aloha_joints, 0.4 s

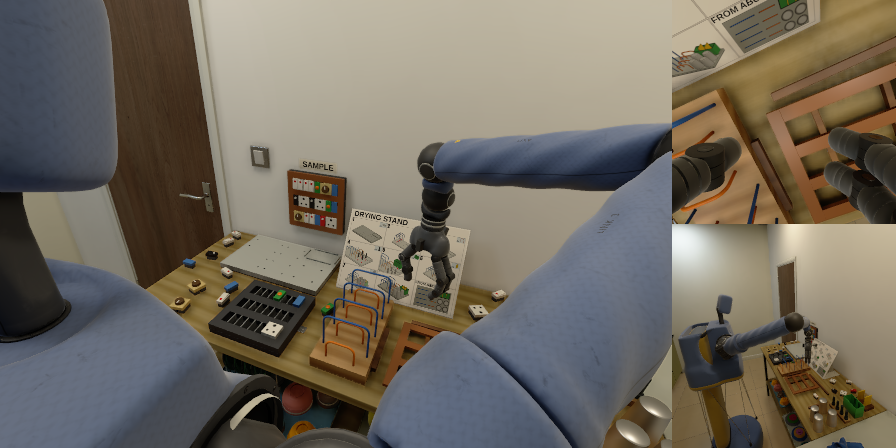R joints 120 36 -120 106 -72 20 -87, 756 -214 188, -1 1 -100, -45 -89 0, 69, tips 0 -46 177, 15 45 178, -15 45 178. Torso joints 690. Base. Camera -19 -268 738, 82 34 -45, 39 -92 2
[2.091, 0.629, -2.100, 1.846, -1.259, 0.353, -1.512, 0.45, 0.000, -0.046, 0.177, 0.015, 0.045, 0.178, -0.015, 0.045, 0.178, 0.690, 0.000, 0.000, 0.000]

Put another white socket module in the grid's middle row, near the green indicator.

[2.095, 0.725, -2.167, 1.765, -1.278, 0.342, -1.584, 0.46, 0.000, -0.047, 0.177, 0.015, 0.045, 0.178, -0.015, 0.046, 0.178, 0.690, 0.000, 0.000, 0.000]
